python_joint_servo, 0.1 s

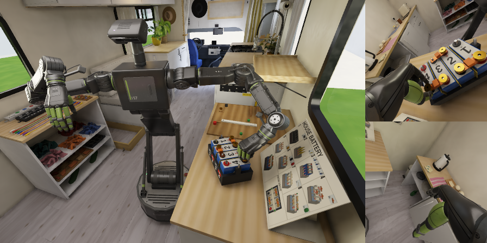R joints 86 63 -46 129 -92 95 -139, 380 -209 382, 0 -1 -100, 92 39 0, 96, tips 15 -12 123, 21 106 124, 4 106 125, -13 107 122, -28 104 102. L joints -33 97 8 74 142 -73 -106, 347 522 134, 0 0 -100, -23 97 0, 11, tips 14 -28 125, 15 -64 126, 6 -43 74, -10 -41 66, -22 -39 59. Torso joints 458. Base. Camera 913 308 726, -82 -10 -56, -7 100 -7
right.servo_j([1.497, 1.092, -0.809, 2.252, -1.601, 1.659, -2.429])
right.gripper.move(0.096)
right.move_thumb(0.015, -0.012, 0.123)
right.move_index(0.021, 0.106, 0.124)
right.move_middle(0.004, 0.106, 0.125)
right.move_ring(-0.013, 0.107, 0.122)
right.move_little(-0.028, 0.104, 0.102)
left.servo_j([-0.583, 1.684, 0.148, 1.300, 2.474, -1.281, -1.844])
left.gripper.move(0.011)
left.move_thumb(0.014, -0.028, 0.125)
left.move_index(0.015, -0.064, 0.126)
left.move_middle(0.006, -0.043, 0.074)
left.move_ring(-0.010, -0.041, 0.066)
left.move_little(-0.022, -0.039, 0.059)
torso.move(0.458)
base.move(0.000, 0.000, 0.000)

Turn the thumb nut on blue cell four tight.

right.servo_j([1.498, 1.092, -0.810, 2.252, -1.601, 1.660, -2.428])
left.gripper.move(0.000)
left.move_thumb(0.015, -0.039, 0.123)
left.move_index(0.016, -0.059, 0.124)
left.move_ring(-0.010, -0.041, 0.065)
left.move_little(-0.021, -0.039, 0.058)
